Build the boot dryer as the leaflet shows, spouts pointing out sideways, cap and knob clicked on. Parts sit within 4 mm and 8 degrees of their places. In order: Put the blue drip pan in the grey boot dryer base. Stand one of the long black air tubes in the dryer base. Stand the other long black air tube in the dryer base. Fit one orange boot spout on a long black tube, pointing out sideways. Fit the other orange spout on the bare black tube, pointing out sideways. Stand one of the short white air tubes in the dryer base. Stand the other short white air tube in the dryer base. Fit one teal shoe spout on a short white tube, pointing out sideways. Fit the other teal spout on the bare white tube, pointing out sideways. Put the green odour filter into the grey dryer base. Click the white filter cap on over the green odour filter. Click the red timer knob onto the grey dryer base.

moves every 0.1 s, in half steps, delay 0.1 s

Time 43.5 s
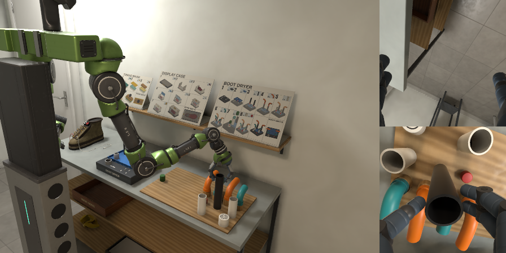C520 R544679551496600501403495523042t500470645i512529647m488530646e453644518 L297693630479590538465529411126t500575645i512426647m488426647e337647541

Rt500504500i500495500m500496500
Rt500504500i500495500m500496500
Rt500499500i500499500m500496500
Rt500501500m500501500
Rt500516495i500488496m500489497
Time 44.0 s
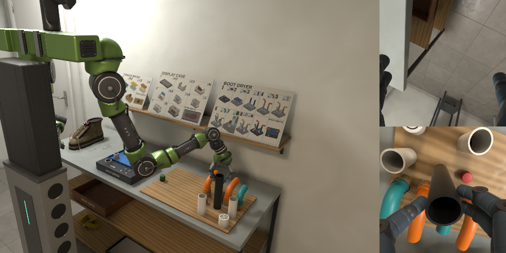C520 R543679551496600501403495523037t500472645i512526647m488526646e453644518 L297693630479590538465529411126t500575645i512426647m488426647e337647541

Rt500532486i500476491m500478492
Rt500540478i500468486m500469487
R497484500t500537479i500468486
R493460502t500536481i500467486m500468487
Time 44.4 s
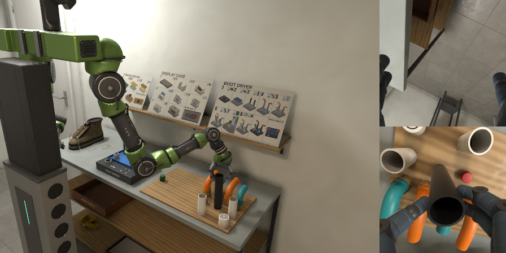C520 R543678551496600501403495523032t500477643i512525646m488526646e453644518 L298693630479590538465529411126t500575645i512426647m488426647e337647541

R480432515500494500500
R459414534500488500500
R435412556500482500500
R414420575500478500500
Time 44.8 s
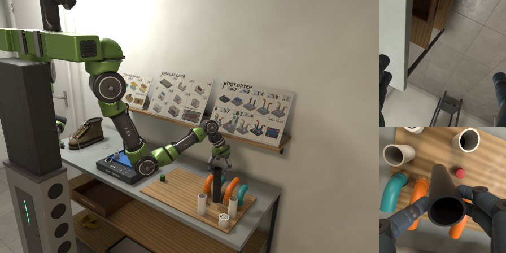C520 R537665557496600501401496516032t500477643i512525646m488526646e453644520 L298693630479590538465529411126t500575645i512426647m488426647e337647541

R403436586500474500500
R396448590499472502500
R396458593499470502500
R395464595500468503500
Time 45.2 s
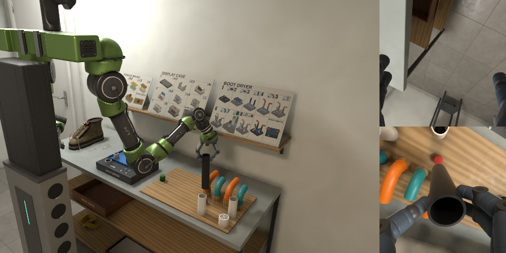C520 R522657570496600500400496502032t500477643i512525646m488526646e449644524 L297693630479590538465529411126t500575645i512426647m488426647e337647541

R394468596500468503500
R392472598500468503500
R392476598500468503500
R392480598502468501500
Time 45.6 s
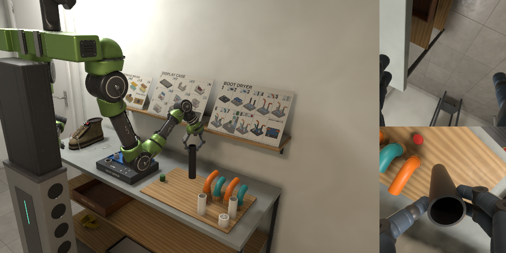C520 R503652588495600498402495482032t500477643i512525646m488526646e444644529 L297693630479590538465529411126t500575645i512426647m488426647e337647541

R392484598502468501500
R392486598502466501500
R392486598500466503500
R392488598500466503500
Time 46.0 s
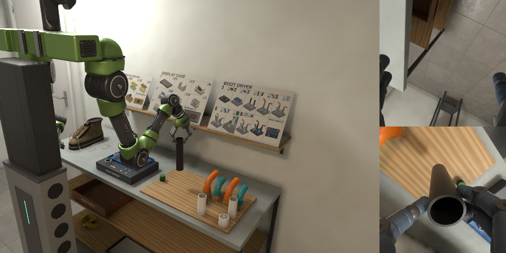C520 R487651602495600497406495466032t500477643i512525646m488526646e440643535 L297694630479590538465529411126t500575645i512426647m488426647e337647541

R392490598500466503500
R392492598500466503500
R392494598502464501500
R392496598502464501500t500535482i500466485
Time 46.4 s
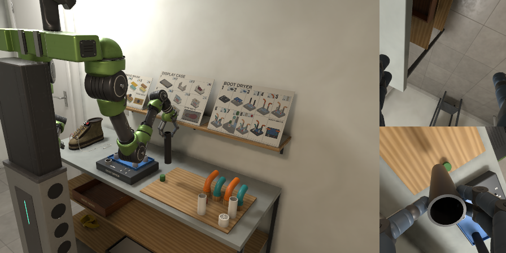C520 R467649621495600496416494446032t500477643i512525646m488526646e436640543 L297694630479590538465529411126t500575645i512426647m488426647e337647541

R392498598502464501500
R392498598500464503500
R392502598500464503500
R394504596500462503500
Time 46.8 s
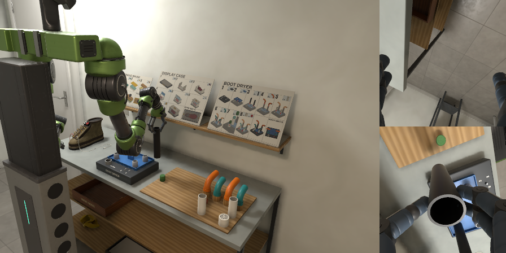C520 R450650637495600494429493430032t500477643i512525646m488526646e431636553 L297694630479590538465529411126t500575645i512426647m488426647e337647541

R400510589502464501500
R413514576503470503500
R437516554502478501500
R463510529
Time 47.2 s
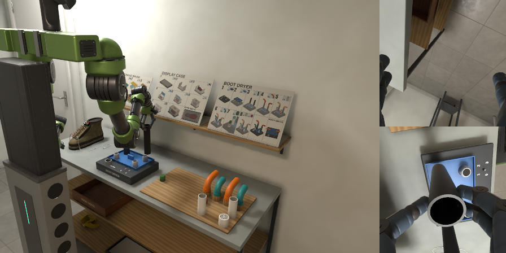C520 R436652650496600493442492419032t500477643i512525646m488526646e426631560 L297694630479590538465529411126t500575645i512426647m488426647e337647541

R485504511502494501500
hold
hold
hold
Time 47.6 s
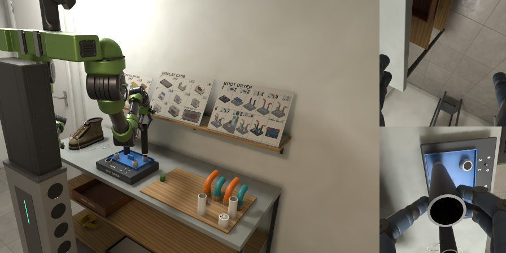C520 R435653651495600494443492418032t500477643i512525646m488526646e426631561 L297694630479590538465529411126t500575645i512426647m488426647e337647541

R501498496t500534483m500467486
hold
R501504496
R502516494
R505526494
R504528495
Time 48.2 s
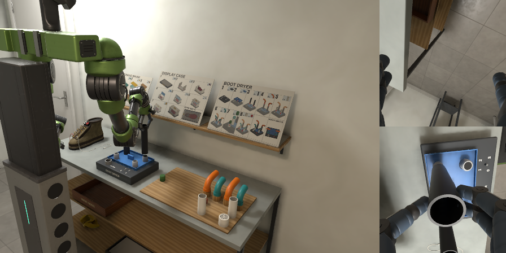C520 R435655651495600494443492418032t500477644i512525646m488526646e426632560 L297694630479590538465529411126t500575645i512426647m488426647e337647541

R503526497
R500522497
R500520497
R500520497502500501500
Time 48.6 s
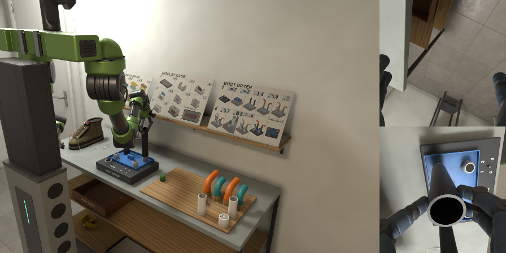C520 R435659650495600494443492418032t500477644i512525646m488526646e426633558 L297694630479590538465529411126t500575645i512426647m488426647e337647541

R501524496
R501528496
R501532496
R500534497
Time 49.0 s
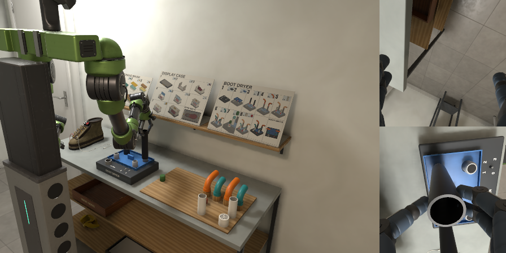C520 R435664650495600494443492418032t500477644i512525646m488526646e426634557 L297694630479590538465529411126t500575645i512426647m488426647e337647541

R500528497
hold
hold
hold
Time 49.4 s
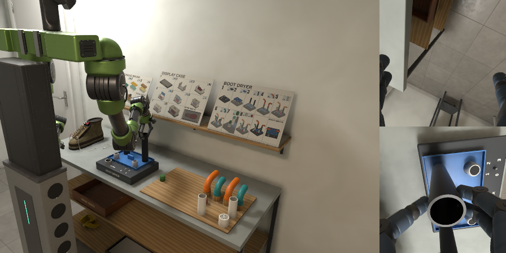C520 R435667650494600495443492418032t500477643i512525646m488526646e426634556 L297694630479590538465529411126t500575645i512426647m488426647e337647541

Rt500526489i500474490m500474490
R501500496t500509498i500491498m500491498
R501498496t500499500i500501500m500501500
R501494496t500498500i500502500m500502500
R501472496500502500500t500498500i500503500m500503500
R509450492500504500500t500497500i500504500m500504500
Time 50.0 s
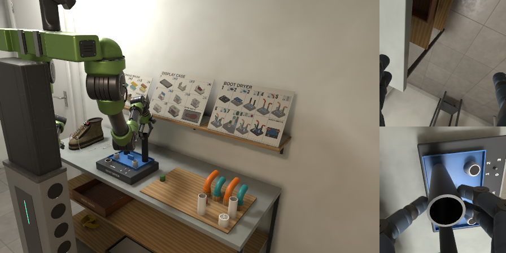C520 R435666650494600494443492418038t500473644i512528646m488528646e426634556 L297694630479590538465529411126t500575645i512426647m488426647e337647541

R535438477503512500500t500494500i500506500m500506500
R567446457503520500500t500494501m500504500
R595468436503530500500t500495501i500503500
R614486426503538500500
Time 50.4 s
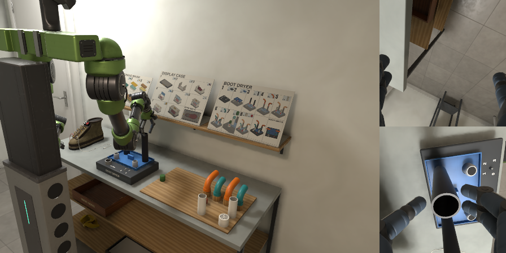C520 R444657645494600497436494424048t500468645i512533646m488533646e429635555 L297694630479590538465529411126t500575645i512426647m488426647e337647541

R622504419503542500500
R622512419503544500500
R622518419503546500500
R621520421504546498500
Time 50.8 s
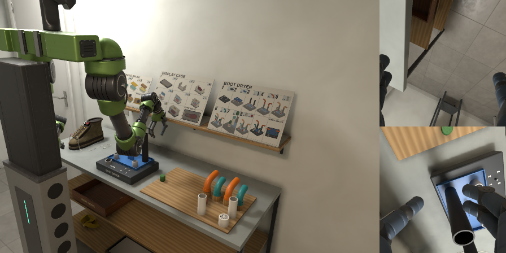C520 R464659633493600500419495442049t500467645i512533646m488533646e435639546 L297694630479590538465529411126t500575645i512426647m488426647e337647541

R619522422504548498500
R616526423504548498500
R615528424504550498500
R612528424504550498500
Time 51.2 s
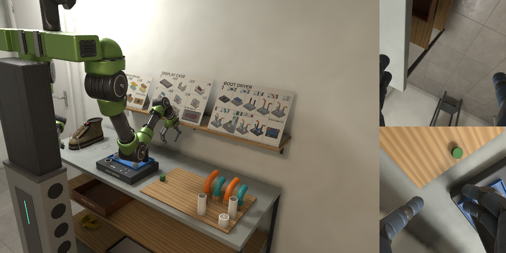C520 R483663620494600504406496466049t500467645i512533646m488533646e439642539 L297694630479590538465529411126t500575645i512426647m488426647e337647541

R610528427503550497500
R606530429501550498500
R603530432504550498500
R602530434504550498500
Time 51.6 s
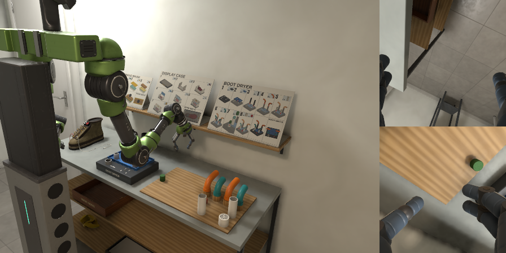C520 R502668609496600508400497494049t500467645i512533646m488533646e443642535 L297694630479590538465529411126t500575645i512426647m488426647e337647541

R599530434504550498500
R595530436504550498500
R594532437504550498500
R591532438504548498500
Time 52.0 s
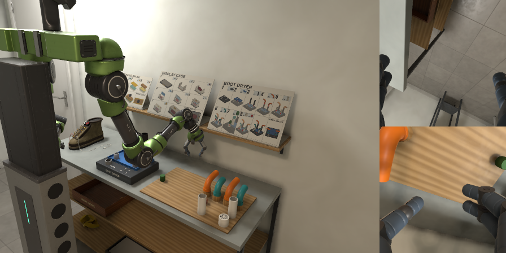C520 R516673600499599511402497519049t500467645i512533646m488533646e448642533 L297693630479590538465529411126t500575645i512426647m488426647e337647541

R590534439504548498500
R586536441504548498500
R575538448504544498500
R563536456501536498500
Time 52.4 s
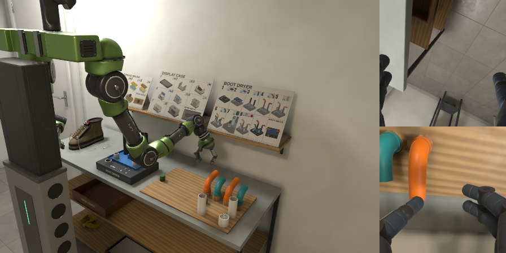C520 R533680590503599513412496548049t500467645i512533646m488533646e454640532 L297693630479590538465529411126t500575645i512426647m488426647e337647541

R538526470501524498500
hold
hold
R498500499
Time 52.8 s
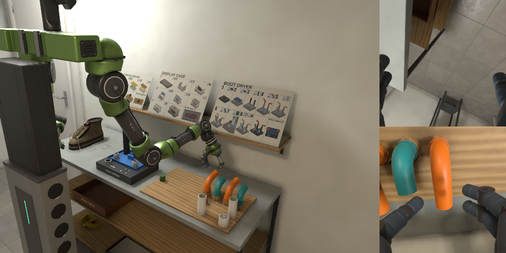C520 R538683586504599513418496557049t500467645i512533646m488533646e456639532 L298693630479590538465529411126t500575645i512426647m488426647e337647541

hold
hold
R497516500t500503500i500498500m500498500
R496536502t500515497i500489498m500489499
R493552502t500504500i500497500m500497500
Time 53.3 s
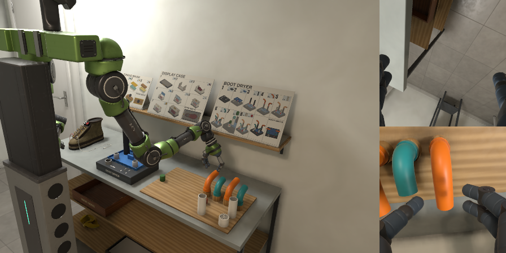C520 R538684586505599513418496557048t500468645i512532646m488532646e456640532 L297693630479590538465529411126t500575645i512426647m488426647e337647541

R494556501t500516495i500486497m500487497
R496556499t500494502i500503501m500503501
R498552499m500503501
R498538499
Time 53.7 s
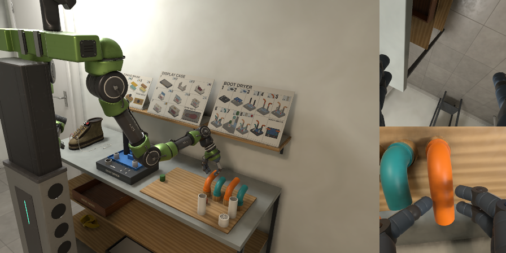C520 R537695587505599513418496557036t500474645i512526646m488527646e455640532 L297693630479590538465529411126t500575645i512426647m488426647e337647541

hold
hold
hold
hold
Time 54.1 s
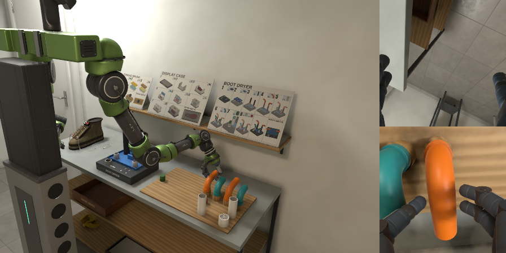C520 R537698587505599513418496557043t500470646i512529646m488529646e455640532 L297693630479590538465529411126t500575645i512426647m488426647e337647541

Rt500505500i500496500m500496500
Ri500495500m500495500
Rt500506500
Rt500506500i500495500m500495500
Rt500506500i500495500m500495500
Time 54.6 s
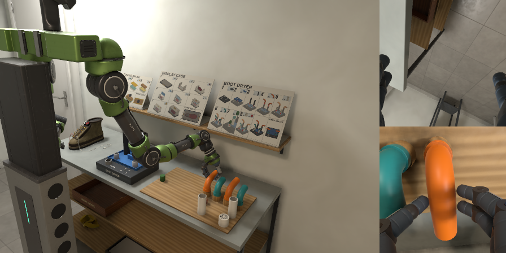C520 R537698587505599513418496557032t500476646i512524647m488524647e455640532 L297693630479590538465529411126t500575645i512426647m488426647e337647541

Rt500501500i500495500m500500501
Rt500509497i500494498m500494498
Rt500524489i500483494m500482493
Rt500537479i500472488m500471487
Rt500539477i500469486m500469486
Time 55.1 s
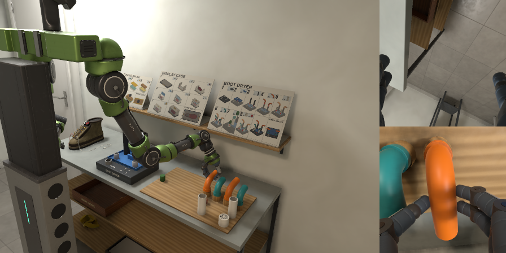C520 R537698587505599513418496557028t500478645i512523646m488523646e455640532 L297693630479590538465529411126t500575645i512426647m488426647e337647541

R498494499i500468486m500468486
R500476500t500536479
R500454500i500468485
R500432500
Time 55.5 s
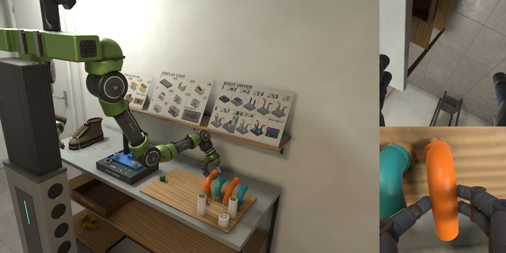C520 R537696587505599513418496557026t500480644i512523646m488523646e455640532 L297693630479590538465529411126t500575645i512426647m488426647e337647541

R493422502498498499500
R477408512500494500500
R457396524500488500500
R433394540500480500500
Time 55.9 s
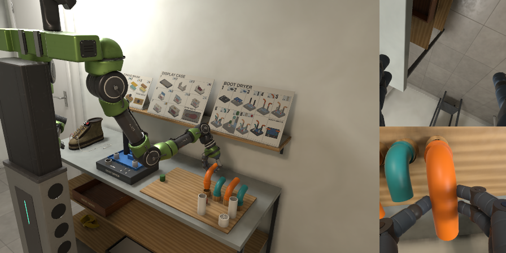C520 R535681588505599513416497554026t500480644i512523646m488523646e455640533 L297693630479590538465529411126t500575645i512426647m488426647e337647541

R415400552500476500500
R403412560499472502500
R397422565500470503500
R391430568500468503500
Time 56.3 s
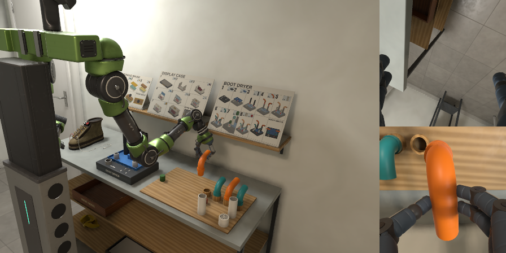C520 R522667596503599514410497544026t500480644i512523646m488523646e450640536 L297693630479590538465529411126t500575645i512426647m488426647e337647541

R390436570500466503500
R387440570500466503500
R386444571502466501500
R385446573502466501500
